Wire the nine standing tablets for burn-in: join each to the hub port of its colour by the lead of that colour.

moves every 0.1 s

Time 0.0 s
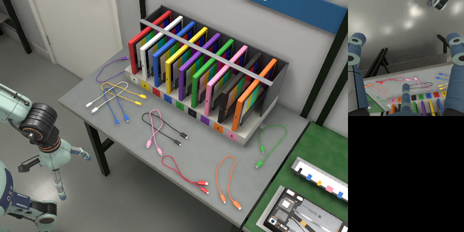C552 R417737382499600500486500599142t500418647i571541647m429541647e345628394

Rt500501500i499500500m501500500
Rt500512500i490494500m510494500
hold
Rt500511499i491495499m509495499
Rt500507499i491495499m509495499
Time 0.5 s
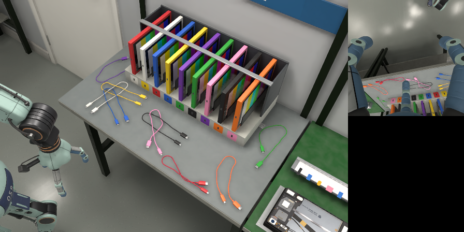C552 R417737382499600500486500599123t500430647i560535647m440535647e345628394

Rt500506500i490495500m510495500
Rt500505500i490494500m510494500
Rt500505500i489494500m511494500
Rt500507500i490494500m510494500
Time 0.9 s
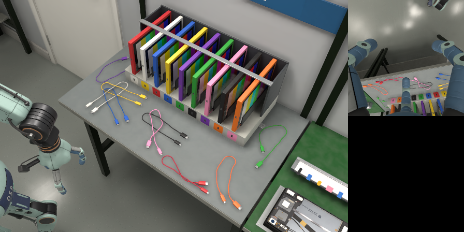C552 R417737382499600500486500599101t500438647i549528647m451528647e345628394

Rt500508500i490494500m510494500
Rt500509500i490494500m510494500
Rt500509500i490494500m510494500
Rt500509500i490494500m510494500
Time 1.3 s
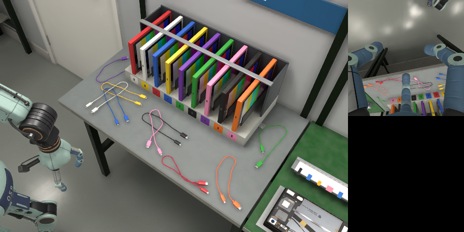C552 R417737382499600500486500599076t500448647i537521647m463521647e345628394

Rt500510500i490494500m510494500
Rt500512500i490494500m510494500
Rt500512500i490494500m510494500
Rt500512500i495497500m505497500
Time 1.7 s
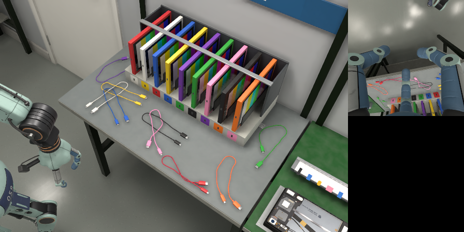C552 R417737382499600500486500599049t500462647i525515647m475515647e345628394

Rt500512500i496497500m504497500
Rt500503500
Rt500507497i488493495m512493495
Rt500505500i499500500m501500500
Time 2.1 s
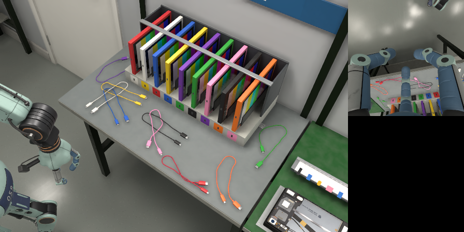C552 R417737382499600500486500599034t500471646i520511646m480511646e345628394

Rt500510498i490495496m510495496
Rt500515495i483491491m517491491
Rt500499501i504502502m496502502
hold
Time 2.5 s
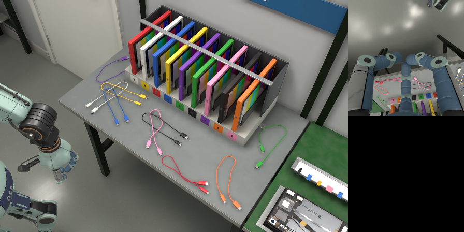C552 R417737382499600500486500599007t500484643i508505641m492505641e345628394

hold
Rt500497501 B501500501
B504497507
Ri501501500m499501500 B509493517
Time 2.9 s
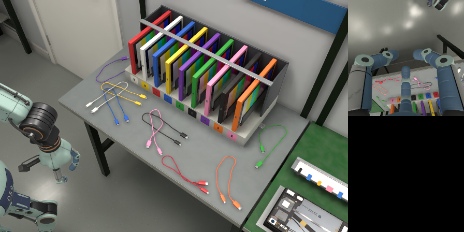C552 R418737383499600500485500599031t500476646i520512647m480512647e346628393

B516489529
B523484540
B529481550
B534478558
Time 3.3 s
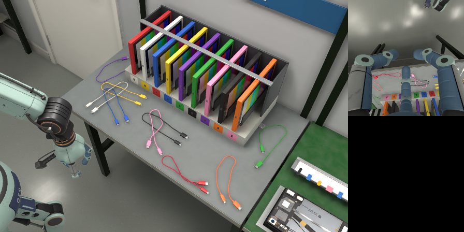C552 R429737388499600500474500597032t500476646i521512647m479512647e356628390

B538476565
B541473572
B544472576
B545472577
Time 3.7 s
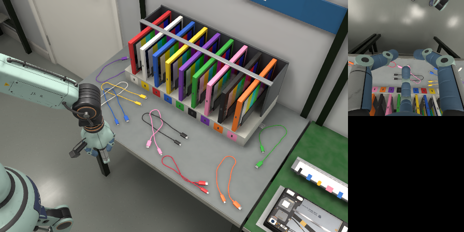C552 R447737400499600500454500589032t500476646i521512647m479512647e376628387

B545472578
B544473576
B542474573
B539475568
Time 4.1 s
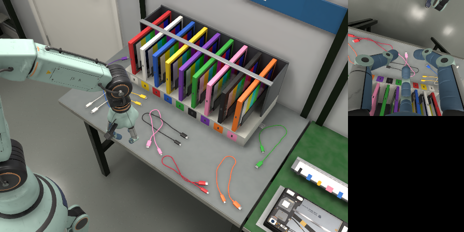C552 R464737418499600500435500576032t500476646i521512647m479512647e397628389

B535477561
B530480553
B525483545
B519487534
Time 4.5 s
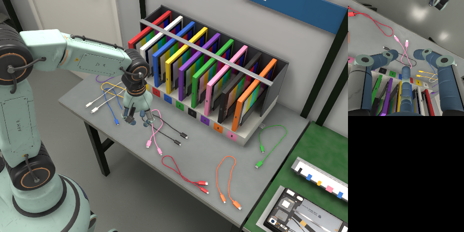C552 R473737433499600499423500564032t500476646i521512647m479512647e412628393

B512492522
B506496511
hold
hold
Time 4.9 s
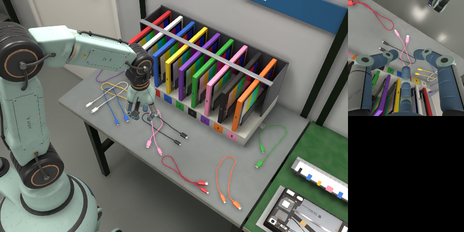C552 R475737437499600499421500561032t500476646i521512647m479512647e416628395

hold
hold
hold
R500503501500503500500
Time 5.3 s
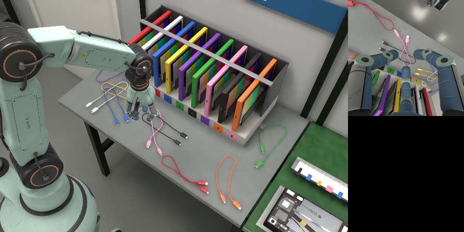C552 R475737437499600499421500561032t500476646i521512647m479512647e415628395

R500505502500508500500
R500509503500513500500
R500512504500516500500
R500513504500518500500
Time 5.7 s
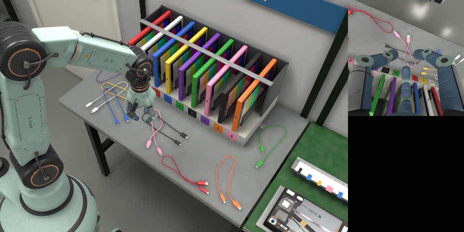C552 R475741438499600499433500574032t500476646i521512647m479512647e418629396

R501513504500518500500
R501513504500518500500
R500513505500519500500
R500513505500518500500
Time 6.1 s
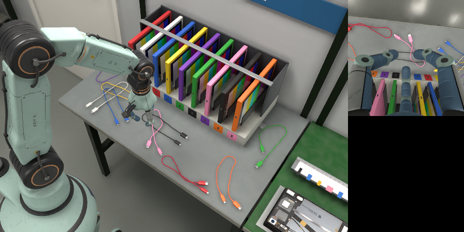C552 R475747440499600499456500590032t500476646i521512647m479512647e421630399

R500513504500518500500
R500513504500519500500
R500513504500518500500
R500513504500518500500
